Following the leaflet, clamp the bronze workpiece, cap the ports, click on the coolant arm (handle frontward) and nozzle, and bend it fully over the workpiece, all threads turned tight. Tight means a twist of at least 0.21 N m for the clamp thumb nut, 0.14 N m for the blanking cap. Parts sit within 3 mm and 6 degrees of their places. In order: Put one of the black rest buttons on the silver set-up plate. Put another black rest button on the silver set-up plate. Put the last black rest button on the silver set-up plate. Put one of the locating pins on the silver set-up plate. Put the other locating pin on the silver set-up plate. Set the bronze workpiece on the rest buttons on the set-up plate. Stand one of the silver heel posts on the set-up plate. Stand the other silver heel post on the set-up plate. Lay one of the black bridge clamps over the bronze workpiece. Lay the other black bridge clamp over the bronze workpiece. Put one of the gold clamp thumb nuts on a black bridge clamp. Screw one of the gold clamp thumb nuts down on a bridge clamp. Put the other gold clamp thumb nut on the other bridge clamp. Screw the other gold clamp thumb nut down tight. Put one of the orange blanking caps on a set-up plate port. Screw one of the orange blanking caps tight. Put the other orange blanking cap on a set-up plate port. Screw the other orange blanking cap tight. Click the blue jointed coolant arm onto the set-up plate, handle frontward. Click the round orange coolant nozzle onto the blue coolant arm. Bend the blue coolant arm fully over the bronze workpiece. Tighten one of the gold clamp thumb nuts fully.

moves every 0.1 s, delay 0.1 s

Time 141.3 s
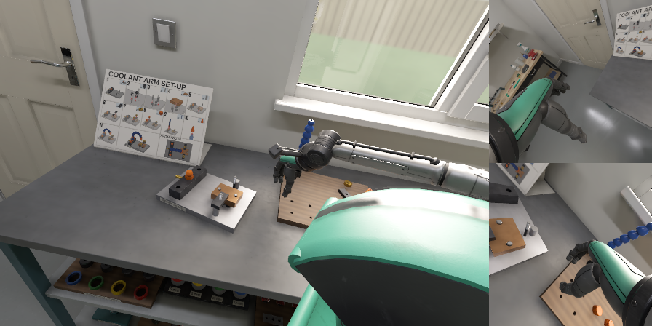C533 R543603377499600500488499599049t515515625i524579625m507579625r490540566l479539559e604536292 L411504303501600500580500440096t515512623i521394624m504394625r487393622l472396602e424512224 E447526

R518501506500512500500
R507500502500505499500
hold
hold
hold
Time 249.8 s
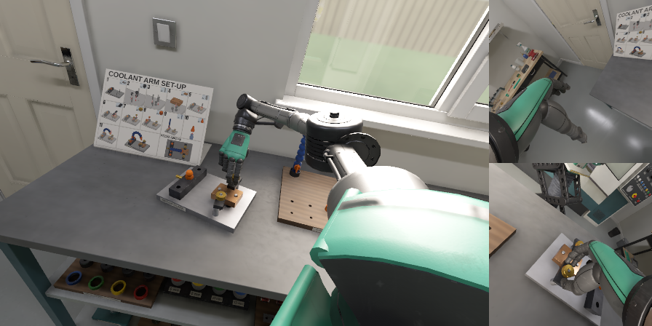C533 R507605385500600500481500402033t515523624i524570625m506571625r490540566l479539559e544544338 L411504303501600500580500440096t515512623i521394624m504394625r487393622l472396602e424512225 E447526

R500500499500490498500
hold
hold
hold
R500500500500501500500t500505500i500495500m500495500
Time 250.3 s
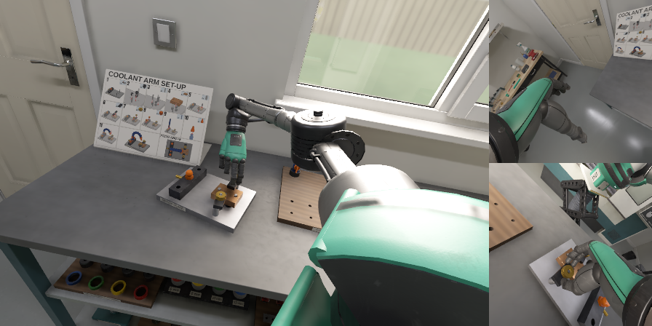C533 R507605385501600500502500400033t515523624i524570625m506571625r490540566l479539559e539544338 L411503303501600500580500439096t515512623i521394624m504394625r487393622l472396602e424512225 E447526

hold
R500500500500502500500t500505500i500495500m500495500
R500499500500502500500t500505500i500495500m500495500
R501499499500502500500t500499500i500495500m500495500
R501499499500504500500t500499500i500494500m500494500
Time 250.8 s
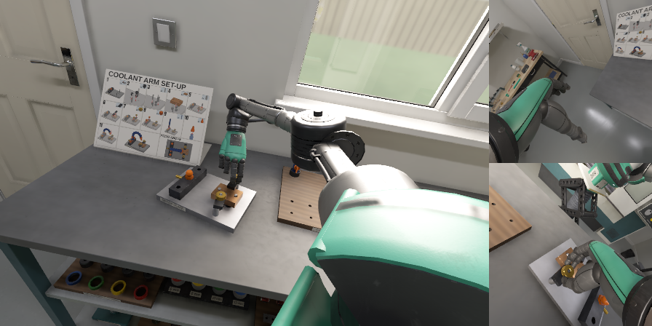C533 R507605385501600500500500400022t515527625i524564626m506565626r490540566l479539559e539544338 L411503303501600500580500439096t515512623i521394624m504394625r487393622l472396602e424512225 E447526

R500500500500515500500t501507498i499498499m500498498e509497499
R500500500500528500500t502516496i499497498m500496497r500500497l500501498
R500500501501543500500t502521494i498494497m500494496l501500497
R500500500501553500500t502519495
R501499500501558501500t502517495i499492497r500500497l501500497
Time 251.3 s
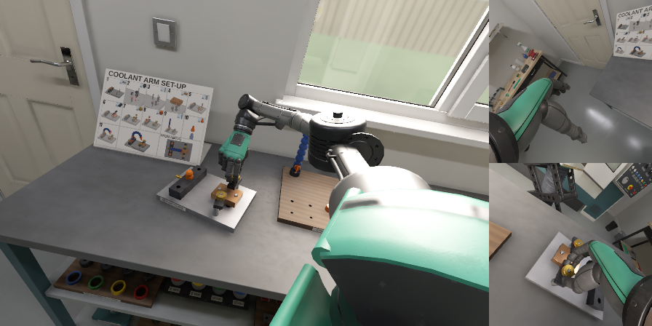C533 R507605385502600500456501410019t515529624i524564625m506564625r490540563l479539557e547543337 L411503303501600500580500439096t515512623i521394624m504394625r487393622l472396602e424512224 E447526

R500499500501559501500m499492497
R500499500501559501500r500500497l500500498
R500499500501559501500i498491498r500501497l500500498
R500499500501557502500
R500499501501554501500e536503473
